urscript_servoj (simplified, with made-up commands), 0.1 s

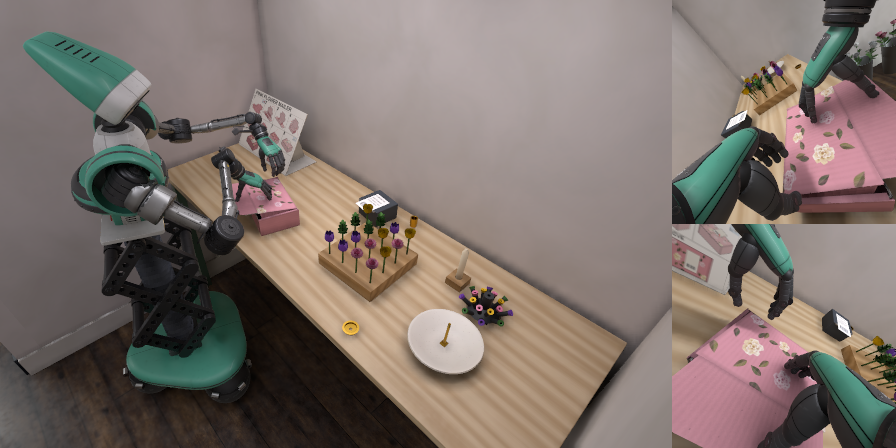R joints 52 25 -70 119 26 -97 75, 393 21 116, -11 5 -99, 99 2 -11, 96, tips 15 -13 123, 21 106 124, 4 106 125, -13 106 122, -28 104 102. L joints 43 43 -37 93 86 -73 -38, 497 145 136, -6 -13 -99, -38 92 -9, 50, tips 15 -14 124, 21 -79 125, 4 -79 125, -12 -80 122, -28 -82 109. Torso joints 315. Base. Camera 212 -1274 1026, 29 71 -64, 92 -38 -1
right: servoj([0.9096, 0.4331, -1.2205, 2.0703, 0.4614, -1.6985, 1.3167])
right: rq_move(0)
right: set_thumb([0.015, -0.013, 0.123])
right: set_index([0.021, 0.106, 0.124])
right: set_middle([0.004, 0.106, 0.125])
right: set_ring([-0.013, 0.106, 0.122])
right: set_little([-0.028, 0.104, 0.102])
left: servoj([0.7536, 0.7491, -0.6396, 1.6242, 1.5050, -1.2772, -0.6607])
left: rq_move(122)
left: set_thumb([0.015, -0.014, 0.124])
left: set_index([0.021, -0.079, 0.125])
left: set_middle([0.004, -0.079, 0.125])
left: set_ring([-0.012, -0.080, 0.122])
left: set_little([-0.028, -0.082, 0.109])
set_torso([0.315])
set_base([0.000, 0.000, 0.0000])

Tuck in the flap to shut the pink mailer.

right: servoj([0.9050, 0.4396, -1.2299, 2.0803, 0.4380, -1.6900, 1.3228])
right: set_thumb([0.015, -0.012, 0.124])
right: set_middle([0.004, 0.107, 0.125])
right: set_little([-0.028, 0.105, 0.102])
left: servoj([0.8692, 0.6473, -0.7061, 1.5032, 1.4467, -1.3283, -0.8025])
left: rq_move(121)
left: set_ring([-0.013, -0.081, 0.122])
set_base([0.000, 0.000, 0.0001])
